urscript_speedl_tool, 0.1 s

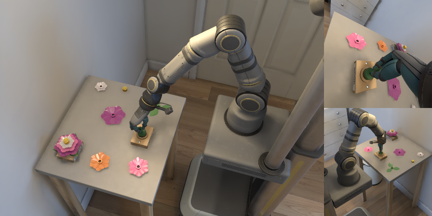R -76 1061 673, 8 100 6, -84 9 -53, 4, tips 13 30 104, 17 47 105, 3 45 105. Base. Camera 1131, 0 81 59, 100 0 0

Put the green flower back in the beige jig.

speedl(in_tool([0.002, -0.006, 0.017, -0.11, 0.02, 0.00]), a=5)
rq_move(255)
set_thumb([0.000, 0.000, 0.000])
set_index([0.000, 0.000, 0.000])
set_middle([0.000, 0.000, 0.000])
set_base([0.000, 0.000, 0.00])
